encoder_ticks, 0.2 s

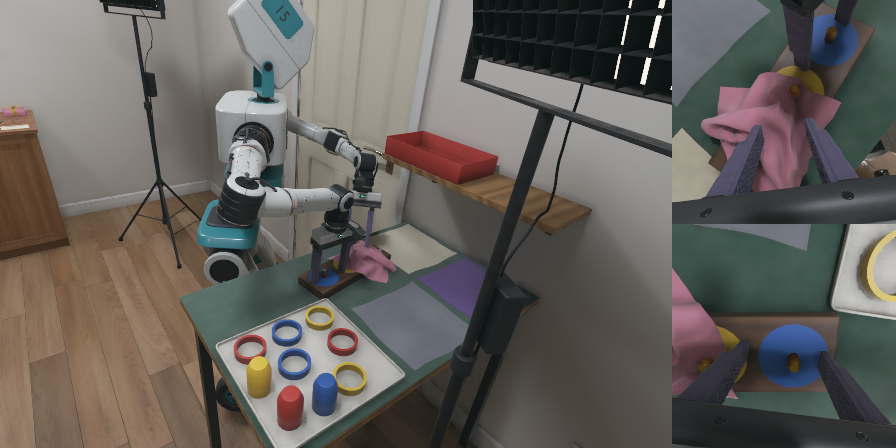R joints 99 92 -117 132 -98 76 100, 276 -353 43, -4 7 -100, -86 -51 0, 89. L joints 72 -11 -81 73 77 -74 -19, 376 -233 78, -8 -40 -91, -98 18 0, 54. Torso joints 334. Base. Camera 148 -1281 723, 13 87 -48, 99 -10 8
3175,3099,718,3553,937,2916,3181,89,2866,1922,1125,2882,2928,1211,1830,54,334,0,0,2048

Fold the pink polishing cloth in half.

3158,3101,697,3538,924,2884,3165,90,2858,1892,1100,2812,2953,1235,1748,54,333,0,0,2048
